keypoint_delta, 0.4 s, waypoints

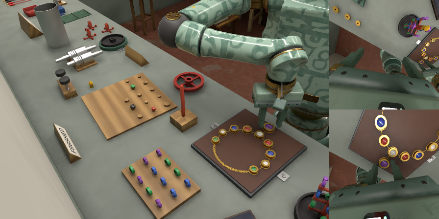R 246 546 538, 0 100 -1, -100 0 7, 37. L 437 363 289, 0 100 0, -82 0 57, 110. Base. Camera 1450, -6 66 75, 100 8 0

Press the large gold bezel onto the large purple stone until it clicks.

R500500499480501503519501500 L500500500
